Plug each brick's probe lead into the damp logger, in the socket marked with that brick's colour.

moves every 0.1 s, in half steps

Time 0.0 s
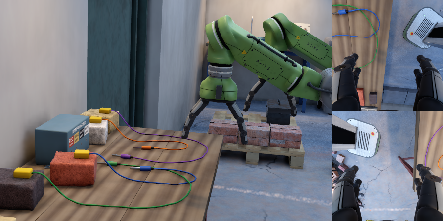C513 R584589644500600500404500527126t518426647i518574647m482574647r482426647e656554640 L533589564498600502600502491126t518574647i518426647m482426647r482574647e605555558

R503498500 L503498500
B503499502
B510498508
B519496517
B529494526
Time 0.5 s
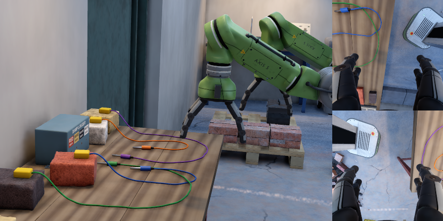C513 R579588645499600500403499524126t518426647i518574647m482574647r482426647e652554643 L531588562498600503600502494126t518574647i518426647m482426647r482574647e603555559

R494504506 B538493533
B546492538
B552491543
B555490547
B557490549
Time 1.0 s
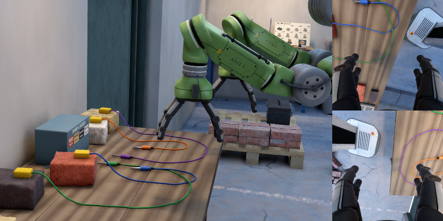C513 R553589649500600500401500510126t518426647i518574647m482574647r482426647e625554657 L517589561498600502600502508126t518574647i518426647m482426647r482574647e589555568

B557491549
B556491548
B553491545
B548492541
B541493535
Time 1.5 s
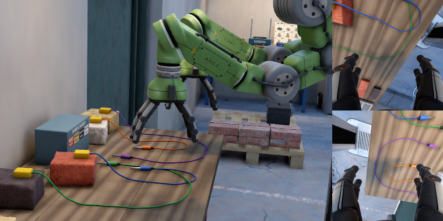C513 R519589648500600499400500492126t518426647i518574647m482574647r482426647e591554669 L499589555498600501597502526126t518574647i518426647m482426647r482574647e571555574

B533494529
B524495521
B514497513
hold
hold
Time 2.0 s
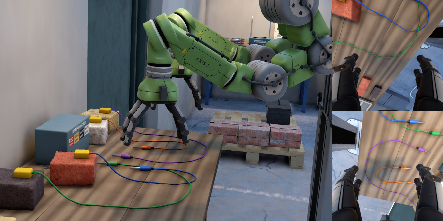C513 R510589646500600500401500486126t518426647i518574647m482574647r482426647e578554672 L495589552498600501595502531126t518574647i518426647m482426647r482574647e565555576

hold
hold
hold
hold
hold
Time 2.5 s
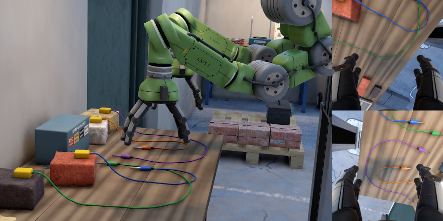C513 R510589646500600500401500486126t518426647i518574647m482574647r482426647e578554672 L495589552498600501595502531126t518574647i518426647m482426647r482574647e564555576

hold
hold
hold
hold
hold
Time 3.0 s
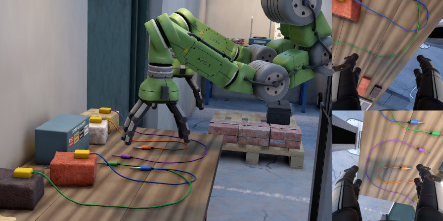C513 R510589646500600500401500486126t518426647i518574647m482574647r482426647e578554672 L496589552498600501595502531126t518574647i518426647m482426647r482574647e564555576

hold
hold
R493500496506488503500t500501500i500499500m500499500r500501500
R479502490511476509500t500507500i500494500m500494500r500506500
R465504484517466512500t500512500i500488500m500488500r500512500
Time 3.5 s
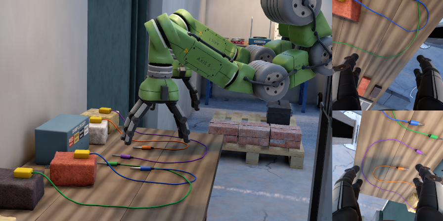C513 R508589645497600503402498478126t518429647i518571647m482571647r482429647e576554670 L496589552498600501595502531126t518574647i518426647m482426647r482574647e564555576

R457506478518460513500t500511500i500489500m500489500r500511500
R454510475519456515500t500508499i500490499m500490499r500510499
R454512472519454517500t500506500i500489500m500489500r500511500
R451516469518452519500t500505500i500489500m500489500r500511500
R450520465518452519500t500506500i500488500m500488500r500512500
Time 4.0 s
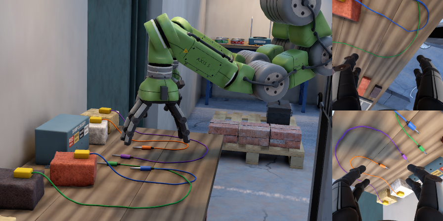C513 R493593637478596517423493437091t518444647i518551647m482551647r482449647e570558664 L495589552498600501595502531126t518574647i518426647m482426647r482574647e564555576

R450524462518452519500t500507500i500489497m500489497r500511497
R450526459516454520500t500508500i500489492m500489492r500512492
R452530455514454520500t500508500i500487486m500487486r500513486e500520489
R452534452514452520500t500509496i500488487m500488487r500511487
R453536451514452523500t500509493i500490492m500490492r500510492
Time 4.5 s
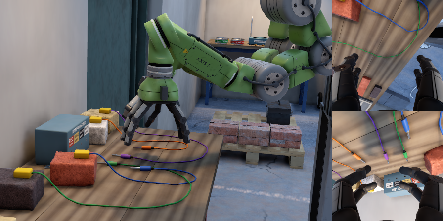C513 R479601625455587517457495410057t518458644i518531632m482531632r482469632e568564659 L495589552498600501595502531126t518574647i518426647m482426647r482574647e564555576

R455538446512452524500t500509489i500490497m500490497r500510497
R458544444509454524500t500512488i500494499m500494499r500506499
R462550445508458523500t500510491i500494499m500494499r500506499
R471544455507466519500t500508496i500496500m500496500r500504500
R482534470505474514500t500506499
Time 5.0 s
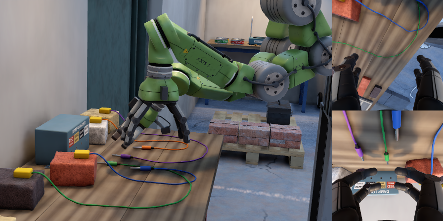C513 R468612611436576505493500400032t518473631i518521631m482521631r482479631e568570657 L495589552498600501595502531126t518574647i518426647m482426647r482574647e564555576

R492518486501484510500t500505499m500498500
Rm500499500
Rt500505498i500494497m500494497r500506497
Rt500502500i500499500m500499500r500501500
Rt500503499i500495498m500495498r500505498
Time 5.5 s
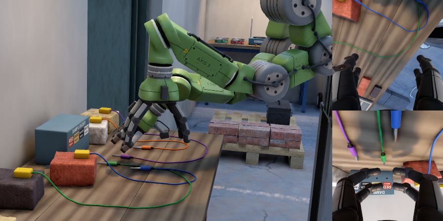C513 R467613610433574501498500400022t518479630i518518630m482517630r482482630e569571657 L496589552498600501595502531126t518574647i518426647m482426647r482574647e564555576

Rt500501501i500502501m500503501r500498501
R503500503
R506498503i500503501r500497501
hold
R503498503
hold
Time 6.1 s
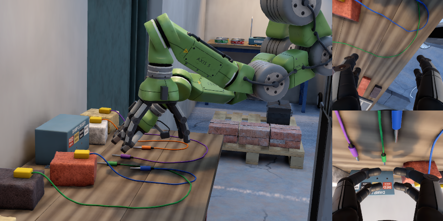C513 R467613610433574501498500400023t518480631i518520630m482520630r482480630e569571657 L496589552498600501595502531126t518574647i518426647m482426647r482574647e564555576

hold
R491514505500502500500
R481530512500504500500
R480536514
R486532511500502500500
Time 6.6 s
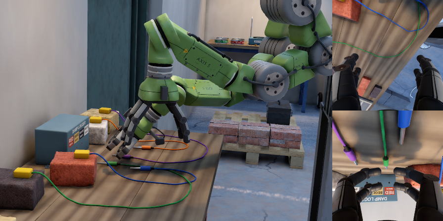C513 R463619612433575503496500400023t518480631i518520630m482520630r482480630e567572657 L495589552498600501595502531126t518574647i518426647m482426647r482574647e564555576

R491530508
R496528507
R498526504
R501522501
hold
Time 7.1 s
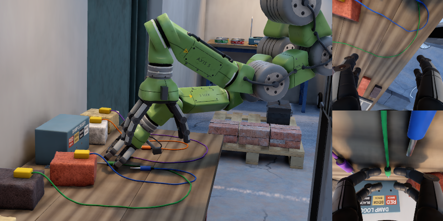C513 R462627613434575503495500400023t518480631i518520630m482520630r482480630e566573657 L496589552498600501595502531126t518574647i518426647m482426647r482574647e564555576

R503504500
hold
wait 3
R501496501
hold
hold
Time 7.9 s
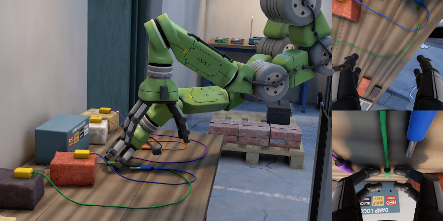C513 R462627613433575503495500400023t518480630i518520630m482520630r482480630e566573657 L496589552498600501595502531126t518574647i518426647m482426647r482574647e564555576

hold
Rt500506500i500495500m500495500r500505500
R501500501
Rt500505500i500495500
Rt500503500i500495500m500495500r500505500
Rt500502500i500495500m500495500r500505500
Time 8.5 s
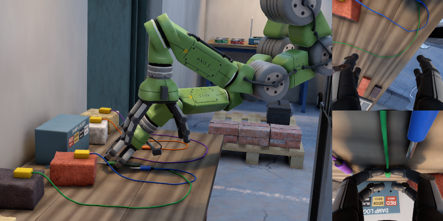C513 R462627613433575503495500400011t518487631i518514631m482514630r482487630e566573657 L496589552498600501595502531126t518574647i518426647m482426647r482574647e564555576

Rt500498500i500500501r500505500
Ri500501500m500495500r500505500
Rm500495500r500505500
Rt500499500m500495500r500505500
Rm500495500r500504500
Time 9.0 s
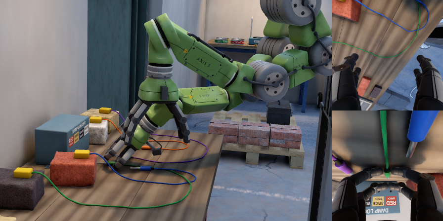C513 R462627613433575503495500400014t518484631i518514631m482507631r482493631e566573657 L495589552498600501595502531126t518574647i518426647m482426647r482574647e564555576

Rt500504499i500495498m500497498r500503498
Rt500510496i500487494m500490493r500510493
Rt500506500i500495500m500497500r500502500
Rt500504498i500495497m500494497r500506497
Rt500508495i500487492m500487492r500513492
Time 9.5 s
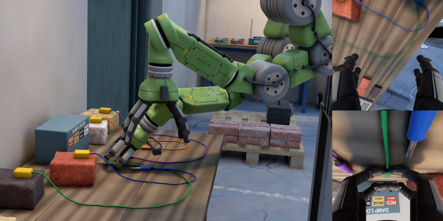C513 R462627613433575503495500400009t518488631i518512631m482506630r482494631e566573657 L496589552498600501595502531126t518574647i518426647m482426647r482574647e564555576

R501498501t500512491i500481486m500481486r500519486
R501482501500502500500i500481487m500482487
R500466508500506500500t500512492i500480487m500481486r500520486
R491462525499508499500m500481487r500519487
R483470546500510497500
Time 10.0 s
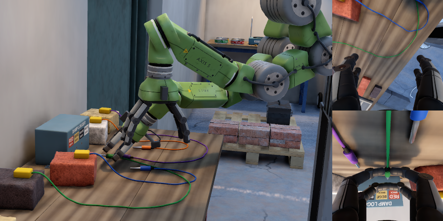C513 R460621616434575506491500400008t518488630i518512630m482505630r482495630e565572657 L496589552498600501595502531126t518574647i518426647m482426647r482574647e564555576

R473478564500510497500
R470488573500512497500
R473494564500510497500
R480496546500508497500
R491496525
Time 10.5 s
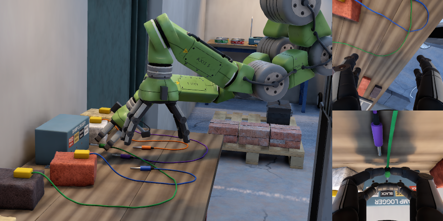C513 R453619631437577511483500402008t518488630i518512630m482505630r482495630e562571660 L495589552498600501595502531126t518574647i518426647m482426647r482574647e564555576

hold
hold
hold
R487498504499498499500t500514491i500477485m500479485r500522484
R473496506499496496500t500517488i500474480m500475480r500525479
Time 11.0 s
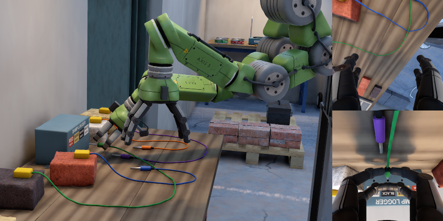C513 R451619632438578510483500401008t518488630i518512631m482505630r482495630e560570660 L496589552498600501595502531126t518574647i518426647m482426647r482574647e564555576

R469496508i500473480r500526479
R474498508t500518487i500473479m500474479
R479498507
R480496505500498500500
R481498507
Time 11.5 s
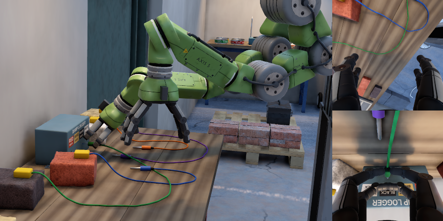C513 R444618633439579509485500401008t519488631i518512631m482505630r482495630e554567659 L496589552498600501595502531126t518574647i518426647m482426647r482574647e564555576

R481498507
R487498504
hold
hold
hold
Rt500510494i500484491m500485491r500515491
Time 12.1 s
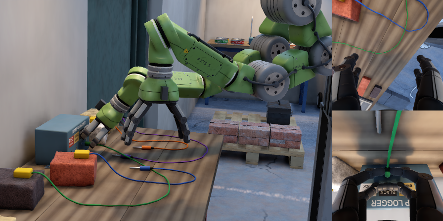C513 R442619634439579509485500401008t519488631i518512631m482505630r482495630e551566659 L496589552498600501595502531126t518574647i518426647m482426647r482574647e564555576

R497498503t500500499i500499500m500499500r500501500
Rt500499500i500501500m500501500r500499500
Rt500498500i500502500r500499499
Rt500498500i500502500m500501499r500499499
Rt500497500i500503500m500502499r500498499
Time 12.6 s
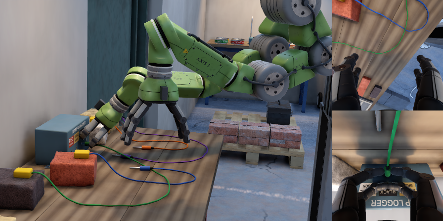C513 R442619634439578509485500401012t519486631i518514631m482507631r482493631e551566659 L495589552498600501595502531126t518574647i518426647m482426647r482574647e564555576

R513498499501502510500t500497500i500505500m500507500r500492500
R523498498502502520500t500499500i500503500m500507500
R527502496502502523500i500500499
R523500498504502521500t500501500i500497500
R514502498
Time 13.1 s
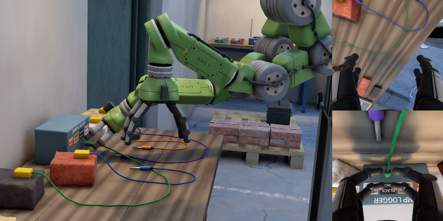C513 R445618633430570511484500401017t519484631i518517631m482514630r482485631e560572660 L496589552498600501595502531126t518574647i518426647m482426647r482574647e564555576

R506500500500500506500
hold
R501500501500500500500
hold
Rt500503500i500497500m500497500r500503500
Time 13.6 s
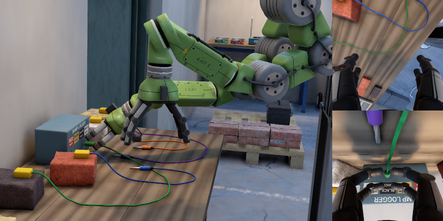C513 R446619633427567512483500401014t519485631i518515631m482515630r482485631e561573660 L495589552498600501595502531126t518574647i518426647m482426647r482574647e564555576

R504500502t500505500i500495500m500495500r500505500
R504500502t500505500r500505500
Rt500505497i500492495m500492496r500508495
Rt500501500i500499500m500499500r500502500
Rt500503498i500493496m500494497r500507497
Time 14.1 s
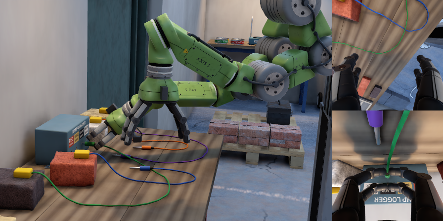C513 R446619633427567512483500401002t519491629i518509630m482508629r482492629e561573661 L496589552498600501595502531126t518574647i518426647m482426647r482574647e564555576

R501498501r500505498
R491496503t500502499i500495498m500497499r500504499
R481492507r500502500
R474490508t500501500i500497499m500499500r500501500
R467492509
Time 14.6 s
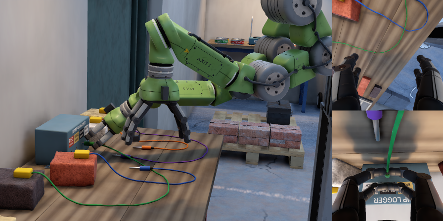C513 R444619633427568512483500401003t519490629i518509629m482507629r482494630e558572660 L496589552497600501595502531126t518574647i518426647m482426647r482574647e564555576

R464492509t500501500
R466490508
R474488508i500496500m500499500
Rt500503500i500494499m500496498r500504498
Rt500505499i500490497m500493496r500507496
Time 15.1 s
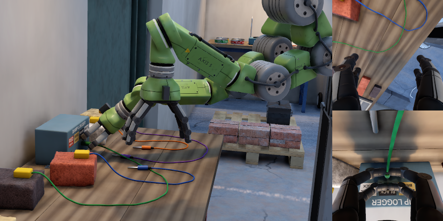C513 R441619634428568512483500401003t519490628i518509628m482507629r482494630e555570659 L496588552497600502595502531126t518574647i518426647m482426647r482574647e564555576

Rt500506498i500489496m500491495r500508495
R479486507m500492495
R496488504t500502499i500494498m500497497r500503497
R518484499t500495501i500503501m500507500r500493500
R541466494500498500500t500490503i500510501m500513502r500486501
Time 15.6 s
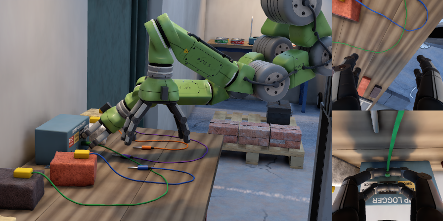C513 R442617634427567512483500401003t519490628i518509629m482507628r482493629e558571660 L495589552498600501595502531126t518574647i518426647m482426647r482574647e564555576

R565452485500494497500t500490502i500512502m500513502r500487502
R580458468500490497500
R589482454502488496500
R589498449500488494500i500501500
R586504446499488493500
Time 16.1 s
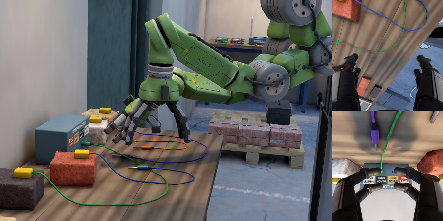C513 R462611624429570506492500400025t519480630i518520631m482520630r482480630e571574663 L496589552498600501595502531126t518574647i518426647m482426647r482574647e564555576

R586506446500488494500
R588504447500488494500
R589504449499488493500
R583502451499488496500
R569504459499490496500
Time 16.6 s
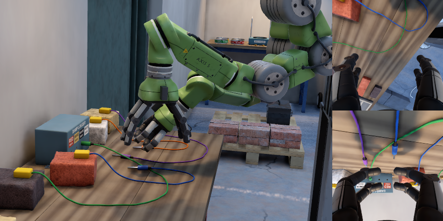C513 R485612610432573498503500400024t519480630i518520631m482520630r482480630e582576665 L496589552498600501595502531126t518574647i518426647m482426647r482574647e564555576

R550502472499494496500
R527500485
hold
hold
hold
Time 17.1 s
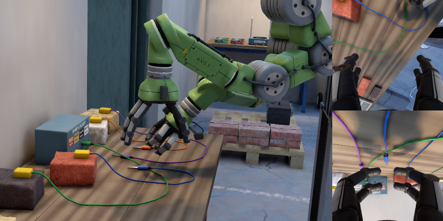C513 R491613606433574496505500400024t519480630i518520631m482520630r482480630e584576666 L495589552498600501595502531126t518574647i518426647m482426647r482574647e564555576

R484518498
R469538499
R469544499
R477540499
R487536501
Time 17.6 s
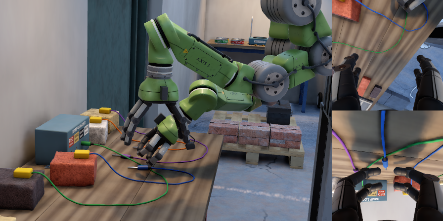C513 R485621605433575496505500400024t519480630i518520631m482520630r482480630e580577663 L495589552498600501595502531126t518574647i518426647m482426647r482574647e564555576

R496530501
R503518497
R503504494
R504500493
R503500492
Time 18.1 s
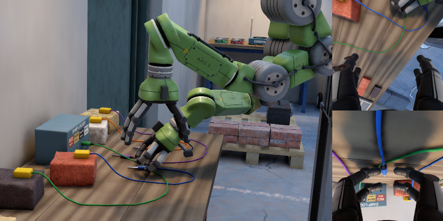C513 R485626604433574496505500400024t519480630i518520631m482520630r482480630e580578662 L496589552498600501595502531126t518574647i518426647m482426647r482574647e564555576

R502500493
R502502493
R503504492
R502504493
R503502497
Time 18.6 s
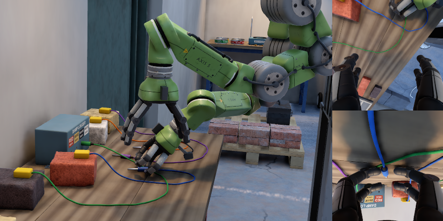C513 R484627602433574496505500400025t519480630i518520631m482520630r482480630e579578661 L496589552498600501595502531126t518574647i518426647m482426647r482574647e564555576

R503502500t499500500
hold
hold
hold
hold
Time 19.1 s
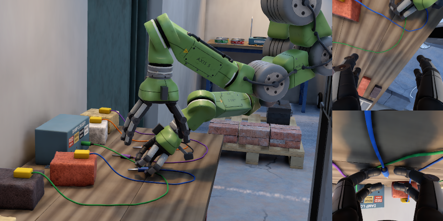C513 R485627602433575496505500400025t518480630i518520631m482520630r482480630e579578661 L496589552498600501595502531126t518574647i518426647m482426647r482574647e564555576

R500500506t500503501i500497500m500497500r500503500
R500500511t501505501i500495500m500495500r500505500
Ri500495500
Rt500503501i500495500m500495500r500505500
Rt500502500i500495500m500495500r500505500
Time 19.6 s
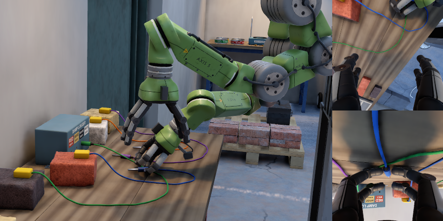C513 R484627603433574496506500400014t519485630i518515631m482515630r482485630e579578661 L496589552498600501595502531126t518574647i518426647m482426647r482574647e564555576

Rt500503500i500495500m500495500r500505500
Rt500503500i500495500m500495500r500505500
Rt500499500i500500499m500495500r500505500
Ri500501499m500495500r500505500
Rm500495500r500505500
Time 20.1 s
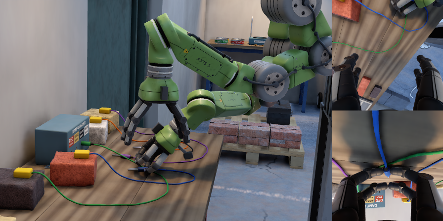C513 R484627603433574496506500400012t518485630i518513631m482508631r482493631e579578661 L496589552498600501595502531126t518574647i518426647m482426647r482574647e564555576

Rm500495500r500505500
Rm500495500r500506500
Rm500494499r500506499
Rt500504499i500496498m500494496r500506496
Rt500509496i500488494m500487490r500513490
R501498501t500513493i500482489m500480484r500519484
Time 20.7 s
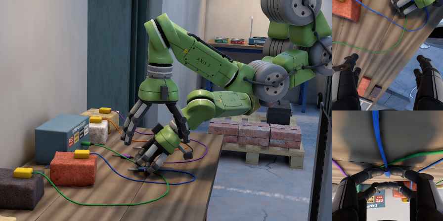C513 R484627603433574496506500400009t518486629i518512630m482506632r482495632e579578662 L496589552498600501595502531126t518574647i518426647m482426647r482574647e564555576

R501484501494504500500t500513493i500481488m500479484r500521484
R497468503489508500500
R481462507483512500500m500480486
R464468509480514499500
R446478513476518498500
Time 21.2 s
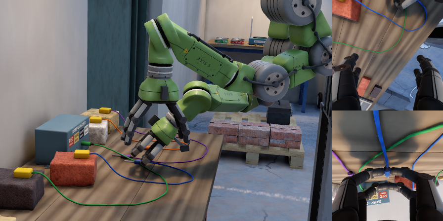C513 R482621604434575494499491400008t518488630i518512630m482505631r482495631e577577662 L496589552498600501595502531126t518574647i518426647m482426647r482574647e564555576

R430490517473520498500
R423494518472520499500
R423496518472520499500
R425496519473518501500
R426496518477516499500
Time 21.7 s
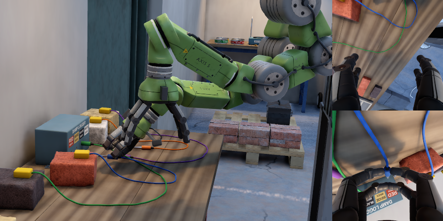C513 R462619607433573487481467408008t518488630i518512630m482505631r482495631e566575659 L495589552498600501595502531126t518574647i518426647m482426647r482574647e564555576

R436498517486510500500
R450498511
R473500506
hold
hold
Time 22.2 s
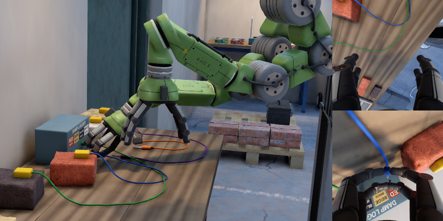C513 R448619610433573485475459412008t518488630i518512630m482505631r482495631e558572657 L495589552498600501595502531126t518574647i518426647m482426647r482574647e564555576

hold
hold
R489496505501492504500t500514491i500478485m500477483r500523482
R474494508501486507500t500517489i500474481m500474479r500526478
R472494508500488506500t500517488i500474480m500473478r500527477
